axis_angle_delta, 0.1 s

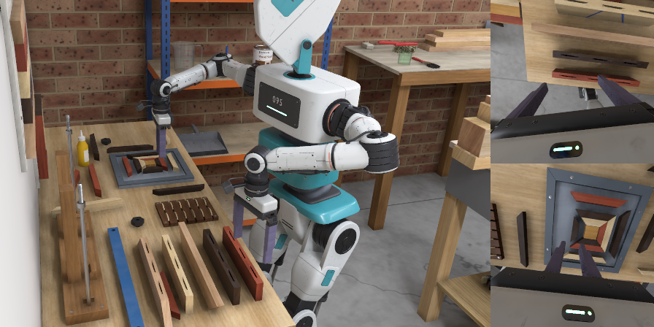R 291 -511 99, 1 -1 -100, -26 -97 1, 34. L 400 250 138, 0 0 -100, 0 -100 0, 128. Base. Camera 1167 1235 957, -54 -73 -42, -82 57 6

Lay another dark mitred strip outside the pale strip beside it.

right position: 0.2 5.7 -0.4; rotation: 0.93 0.33 0.19 0.5
left position: 0.0 0.0 0.0
base: 0.0 0.0 0.0
